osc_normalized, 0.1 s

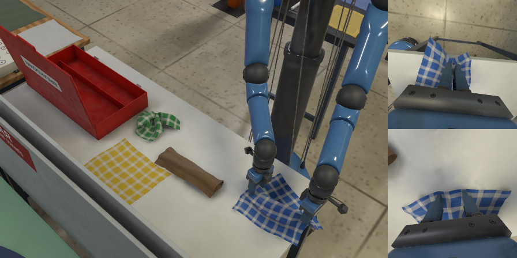R 520 -51 14, 0 0 -100, -84 54 0, 46. L 641 143 80, 6 -3 -100, 89 -46 7, 10. Base. Camera 1490 -24 1305, -66 -20 -72, -31 95 3

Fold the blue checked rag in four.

[0.007, -0.002, 0.012, 0.000, 0.000, 0.000, 0.02, 0.000, 0.000, 0.000, 0.000, 0.000, 0.000, 0.88, 0.000, 0.000, 0.000]
